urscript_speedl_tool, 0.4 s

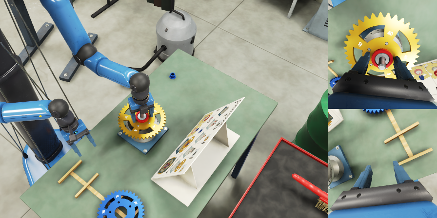R -310 1210 657, 33 91 -26, -80 13 -58, 60. L -78 1162 788, 0 100 0, 93 0 36, 68. Base. Camera 2179, 1 82 58, 100 -1 0

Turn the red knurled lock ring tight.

speedl(in_tool([0.000, 0.000, 0.000, 0.00, 0.00, 0.00]), a=5) # right
rq_move(91) # right
speedl(in_tool([-0.001, 0.001, -0.002, 0.00, 0.02, -2.06]), a=5) # left
rq_move(70) # left
set_base([0.000, 0.000, 0.000])
